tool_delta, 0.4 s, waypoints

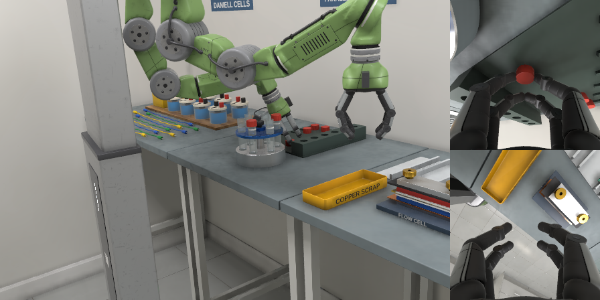R 279 300 1065, 0 100 0, 97 0 -24, 42, tips 19 -28 146, 18 29 146, -18 29 147, -18 -29 147. L 198 476 1671, 42 91 1, -1 0 100, 25, tips 18 20 146, 18 -20 146, -18 -6 141, -18 6 141. Base. Camera 508, -2 29 96, 100 8 0

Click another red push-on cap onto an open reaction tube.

R500500500500500500501t500501500i500500500m500500500r500500500 L489497475501504502485t500484494i500524491m500506497r500494497 B500500500
